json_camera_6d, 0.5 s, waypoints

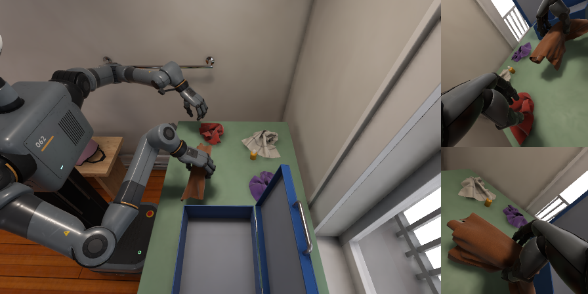R -80 87 846, 1 65 76, 99 8 -9, 58, tips 17 7 123, 27 82 125, 6 83 124, -15 79 121. L -120 -148 1020, 3 64 76, -89 -33 31, 26, tips 16 -25 124, 25 -68 124, 6 -68 125, -14 -68 121. Base. Camera 825, -2 -65 -76
{"right": {"position": [-0.080, 0.087, 0.846], "rotation": [0.120, -0.756, 0.644, 0.993, 0.084, -0.085], "gripper": 0.058, "thumb": [0.017, 0.007, 0.123], "index": [0.027, 0.082, 0.125], "middle": [0.006, 0.083, 0.124], "ring": [-0.015, 0.079, 0.121]}, "left": {"position": [-0.120, -0.148, 1.020], "rotation": [-0.454, 0.689, -0.565, -0.890, -0.333, 0.310], "gripper": 0.026, "thumb": [0.016, -0.025, 0.124], "index": [0.025, -0.068, 0.124], "middle": [0.006, -0.068, 0.125], "ring": [-0.014, -0.068, 0.121]}, "base": [0.000, 0.000, 0.000]}

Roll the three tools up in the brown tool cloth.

{"right": {"position": [-0.067, 0.086, 0.852], "rotation": [0.111, -0.753, 0.649, 0.994, 0.073, -0.085], "gripper": 0.044, "thumb": [0.018, 0.028, 0.121], "index": [0.026, 0.070, 0.124], "middle": [0.006, 0.076, 0.123], "ring": [-0.015, 0.077, 0.120]}, "left": {"position": [-0.120, -0.148, 1.020], "rotation": [-0.454, 0.689, -0.565, -0.890, -0.333, 0.310], "gripper": 0.027, "thumb": [0.016, -0.025, 0.124], "index": [0.025, -0.068, 0.124], "middle": [0.006, -0.069, 0.124], "ring": [-0.015, -0.067, 0.121]}, "base": [0.000, 0.000, 0.000]}
